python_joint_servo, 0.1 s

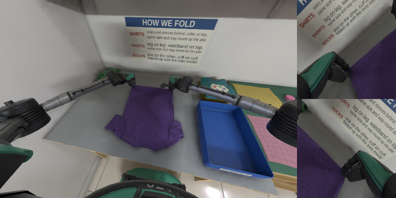R joints 75 29 -90 80 26 -44 67, 651 -56 51, 24 5 -97, 95 20 25, 0, tips 15 37 125, 21 51 126, 5 51 126, -13 47 122, -28 49 109. L joints 59 47 -66 84 37 -37 38, 651 211 51, 24 -5 -97, -95 20 -25, 0, tips 15 -37 124, 21 -51 125, 6 -50 127, -13 -47 122, -28 -49 109. Torso joints 258. Base. Head 9 43. Camera 131 12 528, 64 11 -76, 15 -99 -2
right.servo_j([1.312, 0.511, -1.579, 1.400, 0.446, -0.765, 1.164])
right.gripper.move(0.000)
right.move_thumb(0.015, 0.037, 0.125)
right.move_index(0.021, 0.051, 0.126)
right.move_middle(0.005, 0.051, 0.126)
right.move_ring(-0.013, 0.047, 0.122)
right.move_little(-0.028, 0.049, 0.109)
left.servo_j([1.021, 0.812, -1.159, 1.465, 0.639, -0.639, 0.668])
left.gripper.move(0.000)
left.move_thumb(0.015, -0.037, 0.124)
left.move_index(0.021, -0.051, 0.125)
left.move_middle(0.006, -0.050, 0.127)
left.move_ring(-0.013, -0.047, 0.122)
left.move_little(-0.028, -0.049, 0.109)
torso.move(0.258)
base.move(0.000, 0.000, 0.000)
head.move(0.151, 0.751)

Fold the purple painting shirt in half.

right.servo_j([1.311, 0.516, -1.578, 1.411, 0.440, -0.770, 1.168])
right.move_thumb(0.020, 0.070, 0.109)
right.move_index(0.019, 0.031, 0.117)
right.move_middle(0.005, 0.041, 0.120)
right.move_ring(-0.013, 0.048, 0.122)
left.servo_j([1.018, 0.818, -1.156, 1.476, 0.633, -0.641, 0.675])
left.move_thumb(0.019, -0.071, 0.108)
left.move_index(0.019, -0.033, 0.117)
left.move_middle(0.005, -0.037, 0.120)
left.move_ring(-0.013, -0.048, 0.122)
left.move_little(-0.028, -0.050, 0.109)
base.move(0.009, 0.000, 0.001)
head.move(0.149, 0.750)
